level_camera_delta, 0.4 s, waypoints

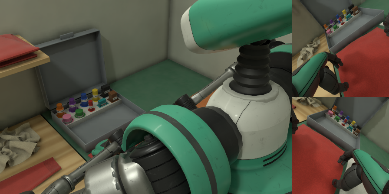R 39 746 821, -8 100 -4, -66 -2 75, 50, tips 14 15 125, 24 79 126, 6 80 125, -10 40 66, -22 39 59. L -113 748 691, 5 100 7, 66 2 -75, 50, tips 15 -14 124, 24 -79 126, 6 -79 125, -10 -41 66, -21 -39 59. Base. Camera 789, 0 56 83, 100 0 0

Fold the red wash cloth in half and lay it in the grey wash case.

R500502500t500500500i500500500m500500500r500500500l500500500 L500503500500500500501t500501500i500500500m500500500r500500500l500500500 B500500500
